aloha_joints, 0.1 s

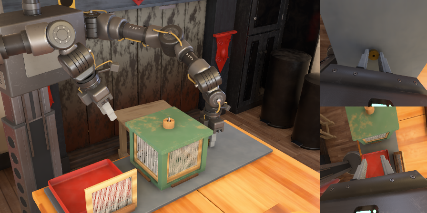R joints 108 27 -91 97 -69 18 -89, 558 -84 1195, 9 41 -91, 97 -22 0, 40. L joints 90 21 -128 48 -60 24 9, 659 357 926, 0 0 -100, 92 -40 0, 27. Torso joints 830. Base. Camera 1292 -703 1714, -58 68 -46, 75 66 2
[1.573, 0.373, -2.228, 0.834, -1.055, 0.420, 0.164, 0.25, 1.882, 0.468, -1.588, 1.699, -1.204, 0.317, -1.561, 0.36, 0.830, 0.000, 0.000, 0.000]

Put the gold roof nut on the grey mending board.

[1.572, 0.374, -2.229, 0.837, -1.053, 0.419, 0.158, 0.35, 1.882, 0.467, -1.588, 1.698, -1.204, 0.318, -1.562, 0.36, 0.830, 0.000, 0.000, 0.000]
